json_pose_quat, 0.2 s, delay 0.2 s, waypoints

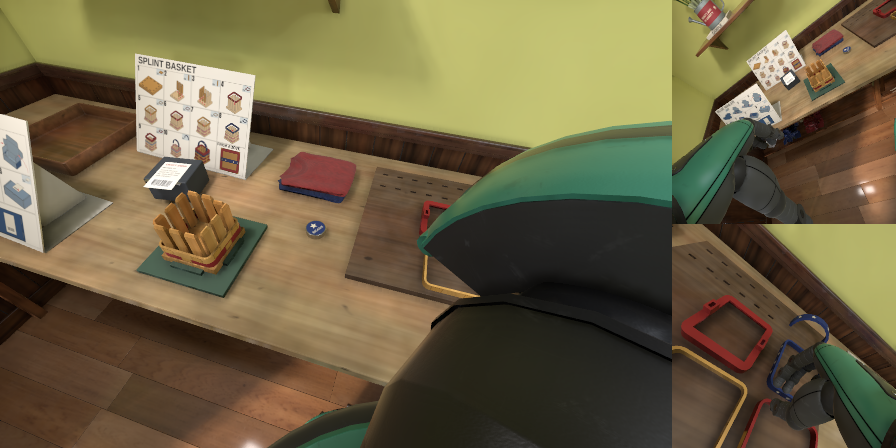R 95 -620 99, 0 0 -100, 50 -86 0, 13, tips 15 33 125, 23 60 125, 6 61 125, -10 40 66, -22 39 59. L 361 457 487, 0 1 -100, -66 75 1, 96, tips 15 12 123, 21 -106 124, 4 -106 125, -13 -107 122, -28 -104 102. Base. Head -44 45. Camera 85 -56 567, 47 -49 -73, -69 -72 4
{"right": {"position": [0.095, -0.620, 0.099], "rotation": [0.002, 0.965, 0.261, 0.001], "gripper": 0.013, "thumb": [0.015, 0.033, 0.125], "index": [0.023, 0.060, 0.125], "middle": [0.006, 0.061, 0.125], "ring": [-0.010, 0.040, 0.066], "little": [-0.022, 0.039, 0.059]}, "left": {"position": [0.361, 0.457, 0.487], "rotation": [0.001, -0.351, 0.936, 0.005], "gripper": 0.096, "thumb": [0.015, 0.012, 0.123], "index": [0.021, -0.106, 0.124], "middle": [0.004, -0.106, 0.125], "ring": [-0.013, -0.107, 0.122], "little": [-0.028, -0.104, 0.102]}, "base": [0.000, 0.000, 0.000], "head": [-0.765, 0.778]}

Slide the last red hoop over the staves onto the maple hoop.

{"right": {"position": [0.062, -0.644, 0.085], "rotation": [-0.008, 0.971, 0.239, 0.004], "thumb": [0.015, 0.033, 0.124], "little": [-0.021, 0.039, 0.059]}, "left": {"rotation": [0.001, -0.354, 0.935, 0.004]}}
